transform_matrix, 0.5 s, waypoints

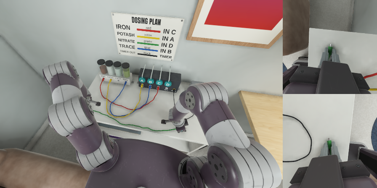R 322 -195 17, 11 -41 -90, -97 -25 0, 13. L 334 499 16, 3 36 -93, 100 -10 -1, 13. Base. Camera 12 16 759, 57 12 -81, 20 -98 0
right matrix: 0.226 -0.968 0.111 0.322 -0.876 -0.252 -0.412 -0.195 0.427 -0.004 -0.904 0.017; gripper: 0.013
left matrix: 0.093 0.995 0.030 0.334 0.926 -0.097 0.364 0.499 0.365 -0.006 -0.931 0.016; gripper: 0.013
base: 0.000 0.000 0.000

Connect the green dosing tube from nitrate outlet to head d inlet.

right matrix: 0.450 -0.866 0.220 0.363 -0.781 -0.501 -0.373 -0.173 0.433 -0.005 -0.901 0.078; gripper: 0.000
left matrix: 0.366 0.921 0.134 0.374 0.857 -0.389 0.338 0.471 0.364 -0.009 -0.931 0.077; gripper: 0.000
